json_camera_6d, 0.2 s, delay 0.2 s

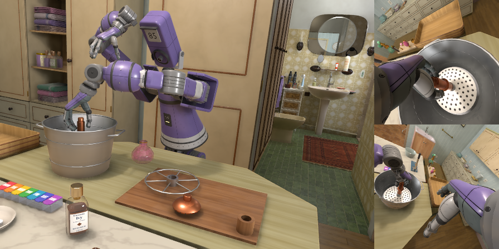R -373 -315 1322, -9 96 25, -81 8 -59, 96, tips 15 -12 123, 21 106 124, 4 106 125, -13 107 122. L -421 5 1136, 13 96 26, 99 -16 6, 38, tips 15 -21 124, 21 -73 125, 4 -73 125, -12 -74 122. Base. Camera 505, 9 -96 -25
{"right": {"position": [-0.373, -0.315, 1.322], "rotation": [0.585, 0.253, -0.771, -0.806, 0.079, -0.586], "gripper": 0.096, "thumb": [0.015, -0.012, 0.123], "index": [0.021, 0.106, 0.124], "middle": [0.004, 0.106, 0.125], "ring": [-0.013, 0.107, 0.122]}, "left": {"position": [-0.421, 0.005, 1.136], "rotation": [-0.101, -0.245, 0.964, 0.986, -0.155, 0.064], "gripper": 0.038, "thumb": [0.015, -0.021, 0.124], "index": [0.021, -0.073, 0.125], "middle": [0.004, -0.073, 0.125], "ring": [-0.012, -0.074, 0.122]}, "base": [0.000, 0.000, 0.000]}

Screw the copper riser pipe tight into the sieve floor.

{"right": {"position": [-0.374, -0.315, 1.323], "rotation": [0.585, 0.253, -0.771, -0.807, 0.079, -0.586], "gripper": 0.096, "thumb": [0.015, -0.012, 0.123], "index": [0.021, 0.106, 0.124], "middle": [0.004, 0.106, 0.125], "ring": [-0.013, 0.107, 0.122]}, "left": {"position": [-0.423, 0.023, 1.143], "rotation": [-0.537, -0.254, 0.804, 0.840, -0.077, 0.536], "gripper": 0.023, "thumb": [0.016, -0.033, 0.122], "index": [0.021, -0.065, 0.124], "middle": [0.004, -0.068, 0.124], "ring": [-0.012, -0.066, 0.122]}, "base": [0.000, 0.000, 0.000]}
